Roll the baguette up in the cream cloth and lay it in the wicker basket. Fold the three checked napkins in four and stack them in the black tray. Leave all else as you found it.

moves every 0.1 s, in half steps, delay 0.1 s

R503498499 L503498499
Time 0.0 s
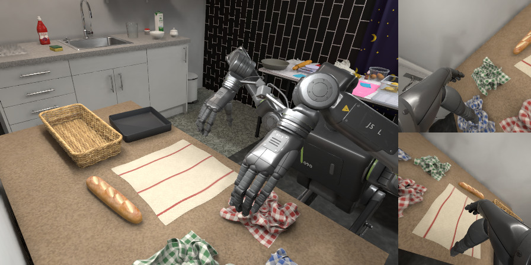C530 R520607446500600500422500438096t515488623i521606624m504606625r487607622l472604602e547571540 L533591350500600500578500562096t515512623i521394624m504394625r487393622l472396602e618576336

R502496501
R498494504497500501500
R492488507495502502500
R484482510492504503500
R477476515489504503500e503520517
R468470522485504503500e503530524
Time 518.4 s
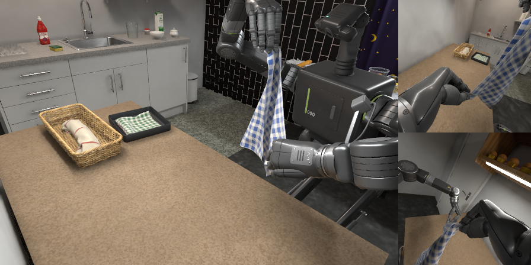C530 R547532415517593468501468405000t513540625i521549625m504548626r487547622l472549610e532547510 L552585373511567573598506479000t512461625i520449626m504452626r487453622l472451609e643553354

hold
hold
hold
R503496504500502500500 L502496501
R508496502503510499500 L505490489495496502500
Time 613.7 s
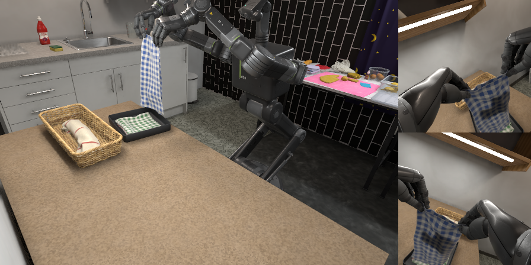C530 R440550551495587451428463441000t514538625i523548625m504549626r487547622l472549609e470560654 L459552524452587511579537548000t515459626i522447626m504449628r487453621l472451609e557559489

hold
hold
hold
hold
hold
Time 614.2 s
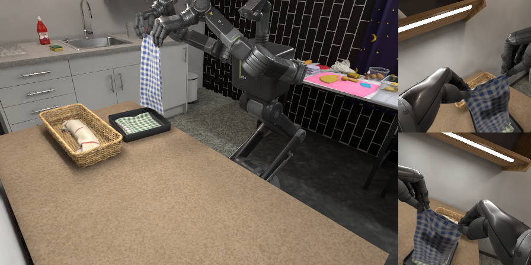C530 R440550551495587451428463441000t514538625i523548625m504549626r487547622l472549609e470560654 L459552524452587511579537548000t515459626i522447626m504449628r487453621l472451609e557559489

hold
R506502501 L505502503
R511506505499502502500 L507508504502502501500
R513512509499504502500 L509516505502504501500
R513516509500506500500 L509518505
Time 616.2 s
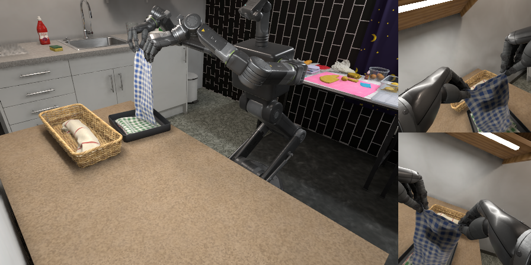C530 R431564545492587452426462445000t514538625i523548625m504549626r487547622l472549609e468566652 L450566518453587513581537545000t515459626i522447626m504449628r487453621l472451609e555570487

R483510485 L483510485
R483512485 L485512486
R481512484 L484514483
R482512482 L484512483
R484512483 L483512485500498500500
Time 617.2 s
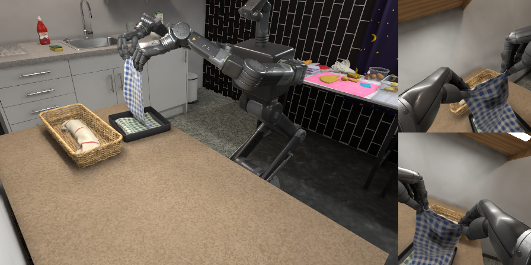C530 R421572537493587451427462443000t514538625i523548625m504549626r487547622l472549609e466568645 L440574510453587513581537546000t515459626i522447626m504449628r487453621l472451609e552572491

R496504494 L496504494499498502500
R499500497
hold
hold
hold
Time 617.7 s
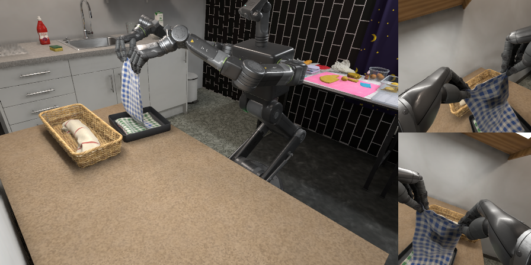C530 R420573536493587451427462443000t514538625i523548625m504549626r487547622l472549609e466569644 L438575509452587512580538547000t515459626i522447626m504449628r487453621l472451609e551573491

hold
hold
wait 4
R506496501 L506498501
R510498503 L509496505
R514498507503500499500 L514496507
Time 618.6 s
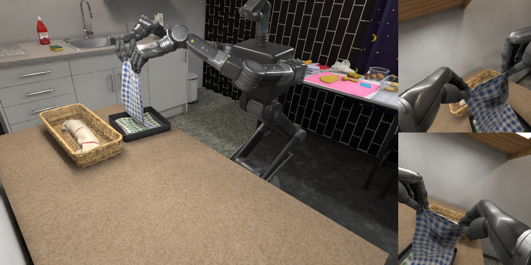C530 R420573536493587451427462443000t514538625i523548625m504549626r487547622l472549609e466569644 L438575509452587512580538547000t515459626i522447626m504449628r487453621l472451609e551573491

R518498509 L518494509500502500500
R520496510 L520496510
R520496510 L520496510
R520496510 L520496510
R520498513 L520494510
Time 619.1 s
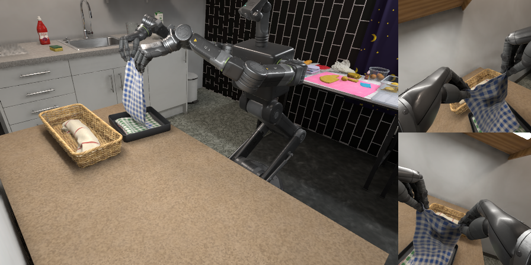C530 R424573539493587452427463443000t514538625i523548625m504549626r487547622l472549609e466569646 L442575512452587512580538546000t515459626i522447626m504449628r487453621l472451609e553574489

R521498511 L520494510501502498500
R521498511e503496515 L520494510e508494493
R518496509 L518494509
R516498508 L517496506
R512498506 L513496505
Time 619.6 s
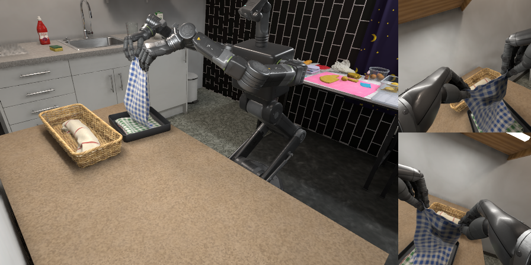C530 R428573541493587452427463443000t514538625i523548625m504549626r487547622l472549609e467569650 L446574514453587513581537546000t515459626i522447626m504449628r487453621l472451609e554573487

R510498503 L510498503
R506496501
hold
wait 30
R505492503 L504492500
R505486503 L505486503
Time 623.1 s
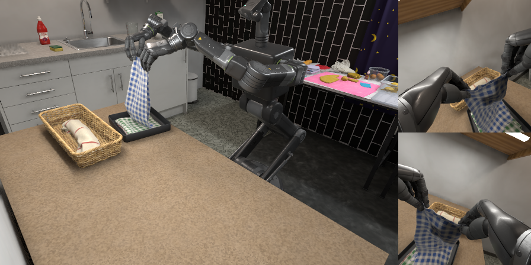C530 R429573542493587452427463443000t514538625i523548625m504549626r487547622l472549609e467569651 L447574515453587513581537546000t515459626i522447626m504449628r487453621l472451609e555573487

R507480504 L507480504
R509476505 L509478505499500502500
R511474505498502499500 L509476505
R512472506 L509474505
R513470509 L511472505500502500500
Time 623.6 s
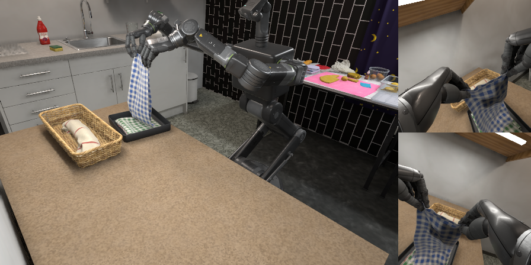C530 R430569543493587452426463443000t514538625i523548625m504549626r487547622l472549609e468567651 L448570516452587513581537546000t515459626i522447626m504449628r487453621l472451609e555571487

R513470509 L512472506
R513472509500502500500 L512474506
R516472508 L512474508499502502500
R517472511500502500500 L512474508
R519472512500502500500 L514474507500502500500
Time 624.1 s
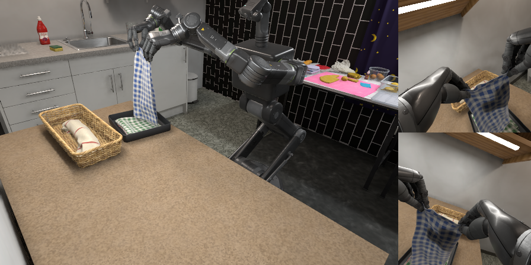C530 R432563545493587451425463445000t514538625i523548625m504549626r487547622l472549609e468565652 L450564517452587513581538545000t515459626i522447626m504449628r487453621l472451609e555568488

R519476512502504501500 L516476508
R520478513 L515476510500504500500
R521482515500504500500e507488513 L517478511500504500500
R523484516500506500500 L517482511500506500500
R525486517500508500500 L520484515500506500500
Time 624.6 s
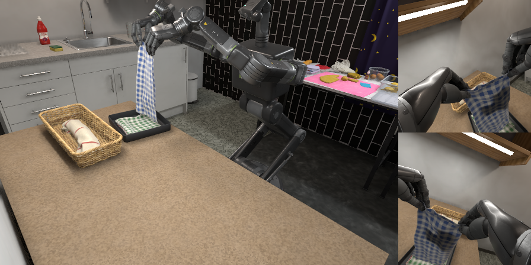C530 R436558548491587452424463446000t514538625i523548625m504549626r487547622l472549609e469563654 L452559520453587514582538543000t515459626i522447626m504449628r487453621l472451609e556565488

R525488517500506500500 L521486515500508500500
R525492517500506500500 L521488515500508500500e507494495
R525496517500506500500 L521494515500508500500e508496493
R523500516 L520498513
R520502513500504500500 L519502512500504500500
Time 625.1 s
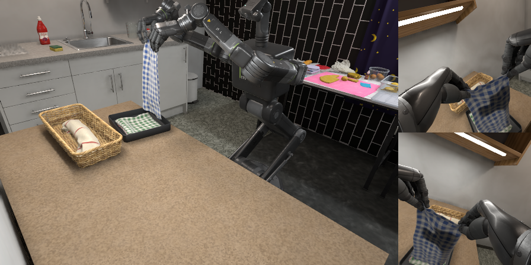C530 R442556553488587452421462451000t514538625i523548625m504549626r487547622l472549609e471561657 L457556524454587517585538537000t515459626i522447626m504449628r487453621l472451609e557564487

R516500508 L514502507
R513500505 L511502505500504500500
hold
hold
hold
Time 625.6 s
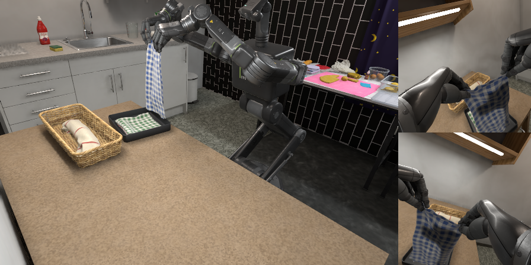C530 R445557555487587452420462453000t514538625i523548625m504549626r487547622l472549609e472562660 L459557526454587518586538535000t515459626i522447626m504449628r487453621l472451609e558565485

hold
hold
hold
hold
hold
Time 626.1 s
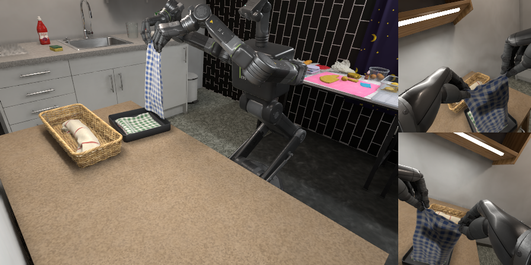C530 R445557555488587452420463453000t514538625i523548625m504549626r487547622l472549609e472562660 L459557526454587518586538535000t515459626i522447626m504449628r487453621l472451609e558565485

hold
hold
hold
hold
hold
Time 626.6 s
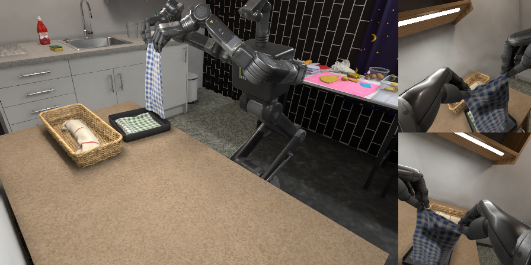C530 R445557555488587452420463453000t514538625i523548625m504549626r487547622l472549609e472562660 L459557526454587518586538535000t515459626i522447626m504449628r487453621l472451609e558565485

hold
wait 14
R502502501 L503502499
R501508498502502501500 L501508498
R497514496 L497514496502498501500
R495518493 L495516493
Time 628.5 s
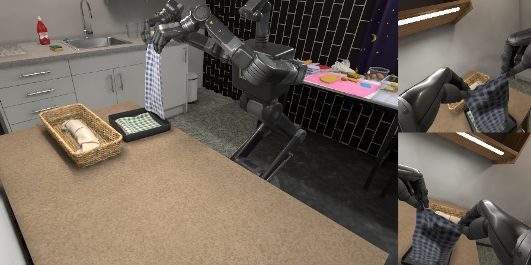C530 R444558555487587453420463453000t514538625i523548625m504549626r487547622l472549609e472562660 L459559526454587518586538535000t515459626i522447626m504449628r487453621l472451609e558566485

R491520491 L493516492
R488520489 L492516489
R487516486 L490516488
R485514486500498500500 L487516486
R483510485 L485512486500498500500
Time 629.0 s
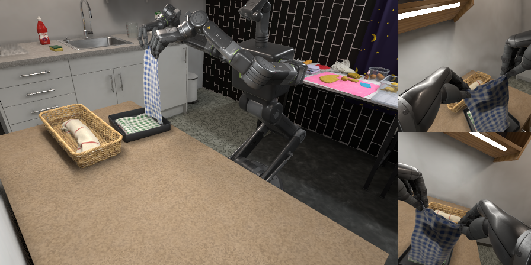C530 R441563552487587453420463453000t514538625i523548625m504549626r487547622l472549609e471564659 L456563523454587518585538536000t515459626i522447626m504449628r487453621l472451609e558569485

R480508485500496500500 L485512486500496500500
R481508484499496502500 L485510486500494500500
R481508484499496502500 L485510486500494500500
R481508484500496500500e497500489 L485510486
R481508484500496500500 L487512486499496502500
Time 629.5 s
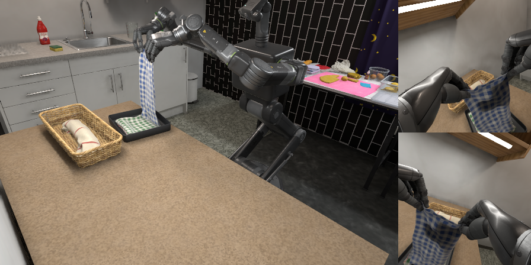C530 R435566548488587452422462450000t514538625i523548625m504549626r487547622l472549609e469566656 L451566520454587517584537539000t515459626i522447626m504449628r487453621l472451609e556570486

R481510484500496500500 L488512485499496502500
R483514485500496500500 L487512486500496500500
R483512485500496500500 L487512486500496500500
R483512485499496502500 L487514486500496500500
R483512485499496502500 L489514487499496502500
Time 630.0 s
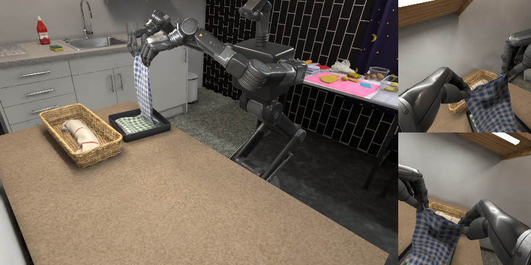C530 R430569545491587452423463447000t514538625i523548625m504549626r487547622l472549609e468566653 L447570516453587515583537541000t515459626i522447626m504449628r487453621l472451609e555572487

R483512485 L489514487500496500500
R486510488500498500500 L490512488500496500500
R489510490500498500500 L492510489
R493506492 L495506493
R496504494500498500500 L498504495499498502500
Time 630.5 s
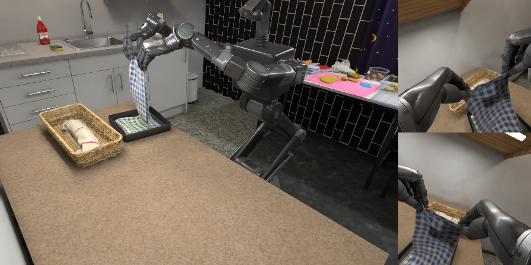C530 R426573541492587452425463446000t514538625i523548625m504549626r487547622l472549609e467568650 L444574513453587514582537544000t515459626i522447626m504449628r487453621l472451609e554574488

R499500497
hold
L503496499
hold
hold
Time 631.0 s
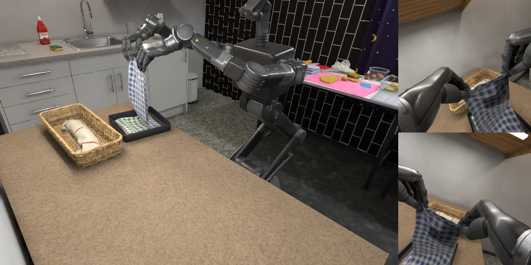C530 R425573541492587452425463445000t514538625i523548625m504549626r487547622l472549609e467569649 L443574513452587513581538544000t515459626i522447626m504449628r487453621l472451609e553574488

hold
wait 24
R499502497 L499502497
R495506493499498502500 L495508493
R489514487 L489516487502498501500
R483516485499498502500 L485518486501498503500
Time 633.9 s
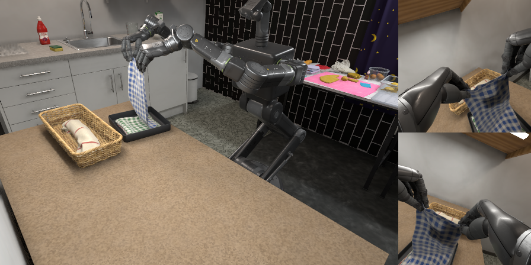C530 R425574540492587452426463445000t514538625i523548625m504549626r487547622l472549609e467569649 L443575512452587513581538544000t515459626i522447626m504449628r487453621l472451609e553575489

R481520481498498504500 L481522484e493506505
R479522480e497504485 L481522484498498504500
R478524482498498504500e497504485 L480522483
R478520482e496510482 L480522483498498504500
R479524480498498504500e495516479 L481524481
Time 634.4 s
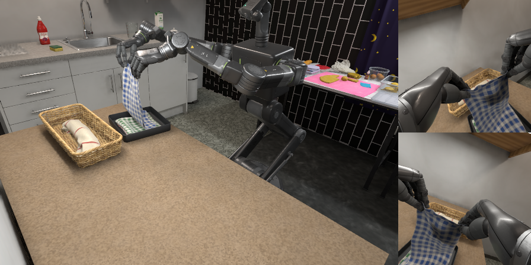C530 R419580536491586451427461444000t514538625i523548625m504549626r487547622l472549609e466571645 L437581509451586512580539546000t515459626i522447626m504449628r487453621l472451609e552577490

R477522479496498503500 L481524481498498504500
R479522480 L481524481
R480526483498498504500 L480526483498498504500
R478524482 L480524483498498504500
R478524482497500505500 L480524483497498505500
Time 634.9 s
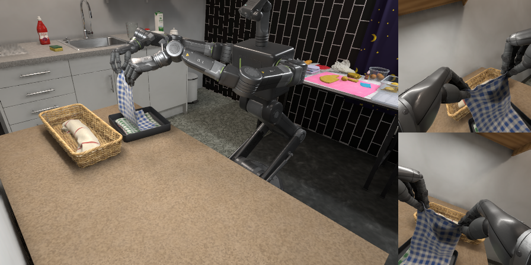C530 R413586531491585449429458443000t514538625i523548625m504549626r487547622l472549609e465574641 L431587504449585510578542546000t515459626i522447626m504449628r487453621l472451609e550580492

R479524480495500504500 L480524483
R480524483495500504500 L481524481497498505500
R480524483495500504500 L481524484
R481524481497500505500 L481526484497500505500
R478526482497500505500 L480524483497500505500
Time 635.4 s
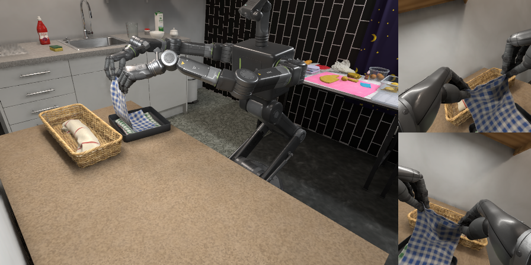C530 R407593526488584446431454444000t514538625i523548625m504549626r487547622l472549609e464578636 L425594500446584508576545546000t515459626i522447626m504449628r487453621l472451609e547584495

R478524482 L481524481497498505500
R478524482495500504500 L480524483497498505500e484502523
R480522483495498504500 L481526484497500505500e485496521
R483522485497500505500 L483520485497500505500e485496524
R485516486498500504500 L487516486e485498526
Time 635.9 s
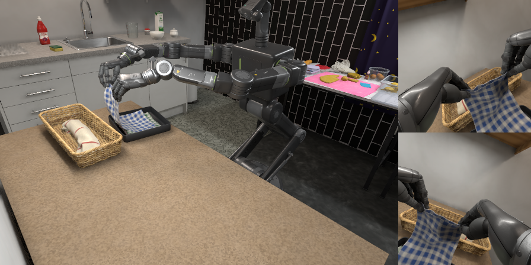C530 R401600522486582444433451445000t514538625i523548625m504549626r487547622l472549609e464583630 L419601495443582506575549545000t515459626i522447626m504449628r487453621l472451609e544585500

R490512488498500504500 L491510491498498504500e486498522
R494508495 L496506494e491498518
R499502497
L504500500
hold
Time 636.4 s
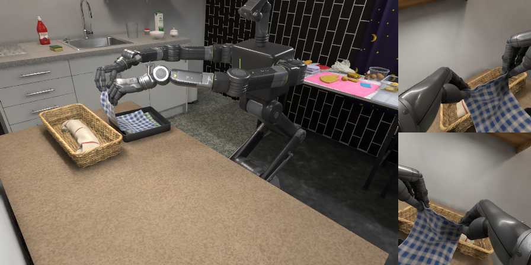C530 R397603520484581443434449445000t514538625i523548625m504549626r487547622l472549609e464585626 L416604493441581505573551545000t515459626i522447626m504449628r487453621l472451609e542584503

hold
hold
hold
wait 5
R510498503 L512498504
R516500508 L516500508
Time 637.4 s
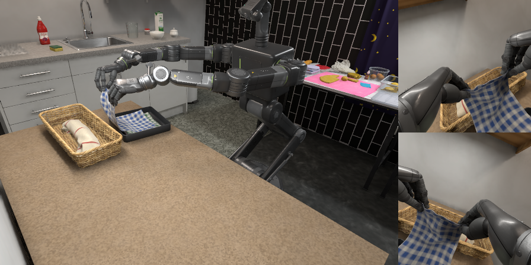C530 R397603520484581443434449445000t514538625i523548625m504549626r487547622l472549609e464585626 L416604493441581505573551545000t515459626i522447626m504449628r487453621l472451609e542584504

R522504514501500498500 L523502512501500498500e515500474
R528506516e498496526 L528504515e517498471
R531508518502500496500 L533506519500502496500
R533508519502500496500 L534510522
R533514519 L532512521502502496500
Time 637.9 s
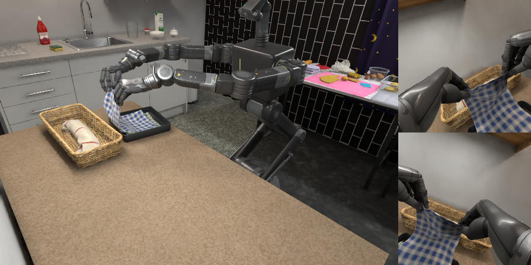C530 R402605523485581444433450445000t514538625i523548625m504549626r487547622l472549609e464584632 L422606496442582505574550545000t515459626i522447626m504449628r487453621l472451609e546584497

R532514521502500496500 L531512518
R533514519 L531512518502500496500
R530514520502500496500 L533516519
R531516518 L531516518502500496500
R531516518 L530516520
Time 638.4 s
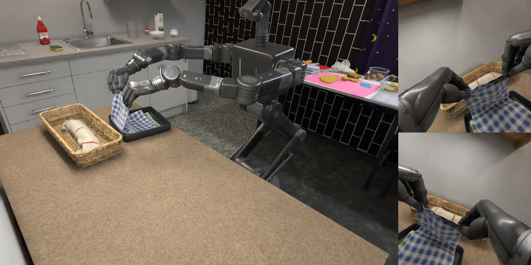C530 R409609528487582445431452445000t514538625i523548625m504549626r487547622l472549609e464586640 L429610501444583506575548545000t515459626i522447626m504449628r487453621l472451609e551587490

R529518517503500499500 L529516517
R529518517504500497500 L528518519501500498500e514508487
R529520517 L528518516
R529518517 L529518517501500498500
R528520519 L529522517
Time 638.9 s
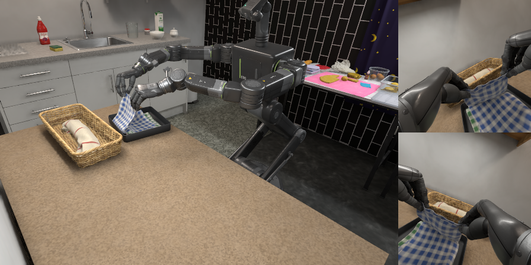C530 R416614533488583446431454444000t514538625i523548625m504549626r487547622l472549609e465589646 L435615506445584506576546546000t515459626i522447626m504449628r487453621l472451609e555590487

R528520516 L528520516
R528522516500498500500 L528522516
R526522515 L526522515
R524520515 L524520515
R521516511e504504513 L520516513
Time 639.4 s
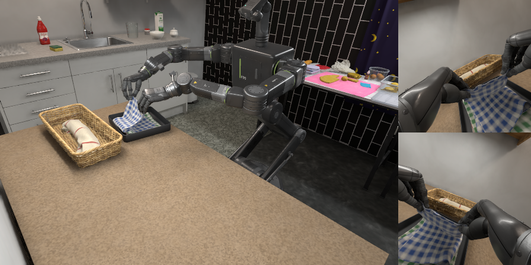C530 R422620537489583446431454444000t514538625i523548625m504549626r487547622l472549609e467592652 L441621510446584506576546546000t515459626i522447626m504449628r487453621l472451609e558595484

R516512508 L516512508
R512508506 L512508504
L506504501
hold
R503496499
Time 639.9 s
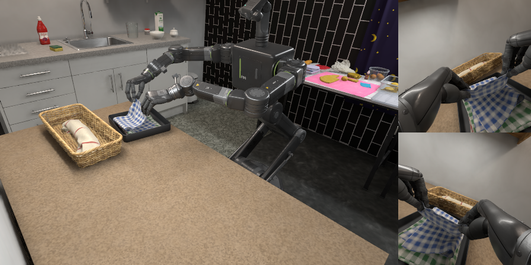C530 R424623539489583446431454444000t514538625i523548625m504549626r487547622l472549609e467593655 L444623512446584507576546546000t515459626i522447626m504449628r487453621l472451609e559598483

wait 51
R504500500 L505502503
R506504501 L507506504
R509508505 L509512505
R511512505 L509514505501500503500
R511514505499500502500 L511518505e505512498
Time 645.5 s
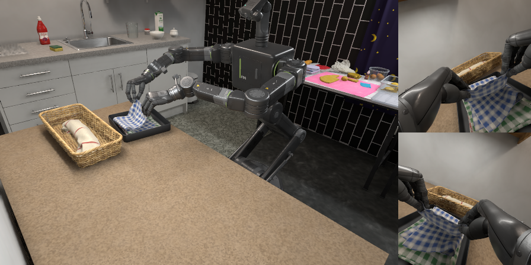C530 R425624539489583446431454444000t514538625i523548625m504549626r487547622l472549609e468594655 L444625512446584507576546546000t515459626i522447626m504449628r487453621l472451609e560599483

R511516505 L511520505e505512498
R511514505 L511520505499500502500e504512500
R512516504499500502500 L510522507
R512516504 L511522505499500502500
R511518505499500502500 L511522505
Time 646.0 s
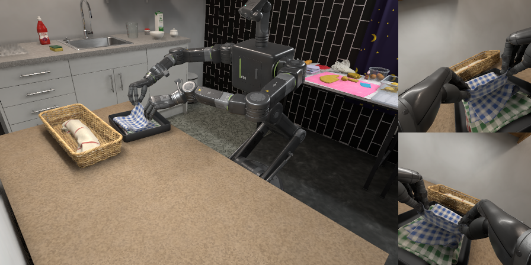C530 R427628540488583446432453444000t514538625i523548625m504549626r487547622l472549609e469597657 L446630514444583506575547546000t515459626i522447626m504449628r487453621l472451609e561602483

R509514505 L509520505499500502500
R508512502499500502500 L509516505
R506508501 L508512502499500502500
R506506501 L504506500
L503504499
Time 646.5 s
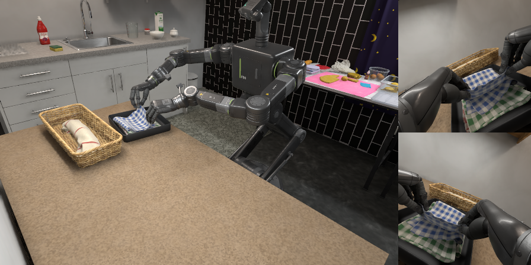C530 R429632541487582445432452445000t514538625i523548625m504549626r487547622l472549609e470600658 L448635515444582506575548546000t515459626i522447626m504449628r487453621l472451609e562606483

hold
hold
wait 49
Rt503518494i497491497m501494497r500501500l500501500 Lt502478492i498514495
Rt502509496i498499499m500501498r500507501l499506501 Lt501489496i498506498m500501497r500494501l499494501
Rt501496499i499511501m500510499r499517502l499513501 Lt500505498i499493499m499489500r499486501l499486501
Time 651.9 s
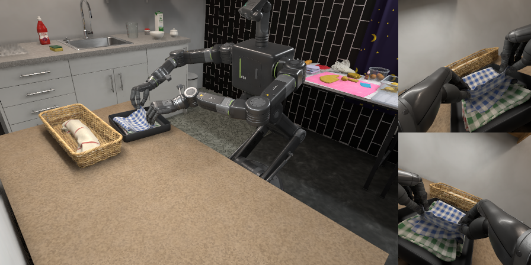C530 R429633541487582445432452444000t514539624i522549625m504549626r487548622l472549609e470600658 L448636515443582506575548546000t515459626i523447626m504449628r487452621l472450609e563607483

Rt501488500i499512500m500514500r500518500l500518500 Lt500514499i499486500m500487499r500485500l500484500
Rt501485501i499516501m500513500 Lt500516498i499484499m500488499r501491499l501486499
Rt500490501i499511500m500510500r501506499l501507499 Lt500511499i499490499m500492498r501492500l501493499
Rt500497500i500505499m500505500l500503500 Lt500504500i500497499m500496499l501496500
Ri500501499l500502500
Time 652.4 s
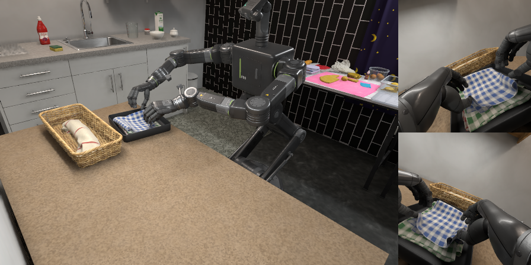C530 R429633541487582445432452444026t515526624i521567626m504566625r488567622l472568609e470600658 L448636515443582506575548546026t515474624i521432625m504434625r488435621l472431609e563607483

Lt500499500l500499500
Lt500499500r500499500
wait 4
L504496500
R504496500 L505496503
R507494504 L507494504
R511492505 L511492505
R513490509 L514490507
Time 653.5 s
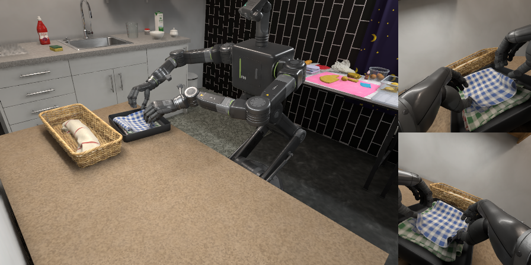C530 R429633541487582445432452444026t515526624i521567625m504567625r488568622l472570609e470600659 L448636515443582506575548546026t515474624i521432625m504433625r488432622l473430609e563607483

R518484509 L518484509
R520478513 L520478510
R520468515 L521468511e505482489
R517458515 L523458507e505474487
R510446516 L521446502e506468485
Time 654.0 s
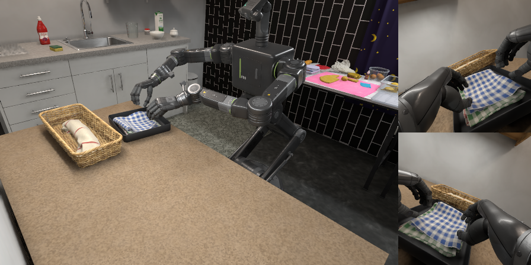C530 R433629544487582445432452445026t515526624i521567625m504567625r488568622l472570609e471598662 L452632517443582506575548546026t515474624i521432625m504433625r488432622l473430609e564606481

R503440517 L519438494e508466484
R499434515 L515434488e508462484
R494438515 L514438485e510464485
R494448512 L512450486e508470488
R495462509 L509464491
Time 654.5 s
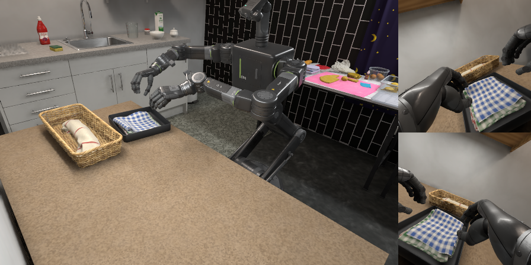C530 R433615548487582445432452445026t515526624i521567625m504567625r488568622l472570609e471592666 L456618516443582506575548546026t515474624i521432625m504433625r488432622l473430609e566597478

L506480496
R502492501
hold
hold
R505488503501502503500t500496500i500504500m500504500r500504500l500504500 L510488498t500505500i500496500m500495500r500496500l500496500
